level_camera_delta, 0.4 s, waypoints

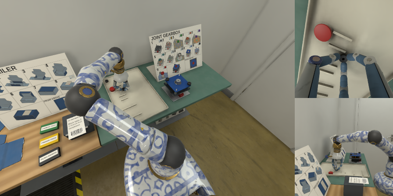R -160 589 528, 0 100 0, 91 0 41, 19, tips 0 -19 144, 15 8 144, -14 8 144. Base. Camera 613, 0 80 60, 100 0 0

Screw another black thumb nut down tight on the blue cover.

R500503500500500500510t500498503i504503503m495503503 B500500500
